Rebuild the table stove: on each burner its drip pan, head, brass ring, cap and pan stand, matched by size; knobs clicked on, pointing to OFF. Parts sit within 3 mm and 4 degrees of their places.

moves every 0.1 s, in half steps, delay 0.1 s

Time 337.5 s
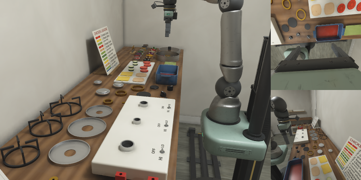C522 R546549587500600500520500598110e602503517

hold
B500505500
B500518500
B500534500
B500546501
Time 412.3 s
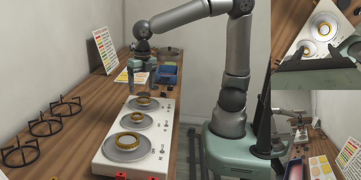C522 R508584475500600499588501548084e596502480

R526512628502528500500
R528522626500528500500e510502523
R526538620500526500500
R523554613500524500500
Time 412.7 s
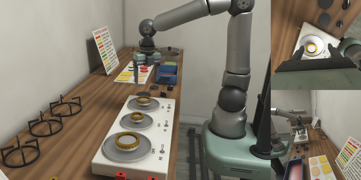C522 R514588503500600499596501528084e597502484

R519576591502520500500
R514596569502514500500
R507598542502508500500
R501586518
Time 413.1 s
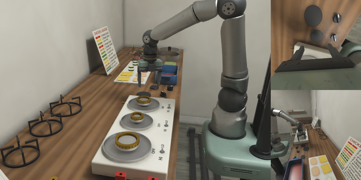C522 R518606521500600499599500515084e577506469

R500562502
R500538500
R500518498
R498506498500500500500
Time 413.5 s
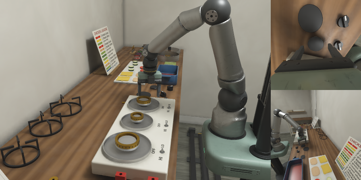C522 R518618522500600500599500515084e570509468

R500500500
hold
R500500500
R500508500
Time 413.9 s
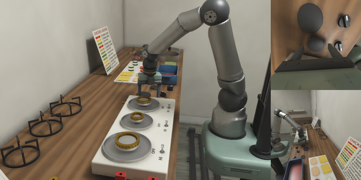C522 R518618522500600500599500515084e570509468

R500518500
R500520500
R500518500
R500514500
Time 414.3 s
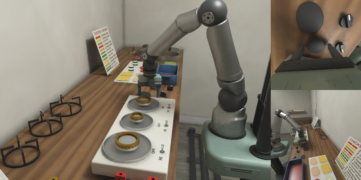C522 R518622522500600500599500515084e567510468

R500510498
hold
hold
R500500500500500500466
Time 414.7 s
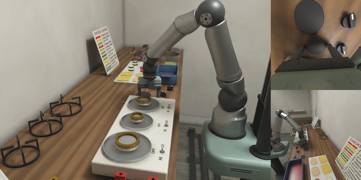C522 R518623522500600500599500515084e566511468

hold
hold
hold
hold
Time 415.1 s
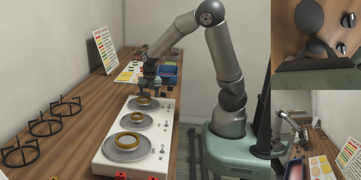C522 R518623522500600500599500515065e566511468

hold
R500476500
R498446498e536486495
R497414488500496500500
R494396470500492500500
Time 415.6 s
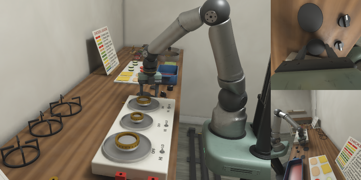C522 R517613521500600500599500516065e574507468

R491402441500484500500
R485424411500478498500
R479452391500472498500
R481474389500470500500
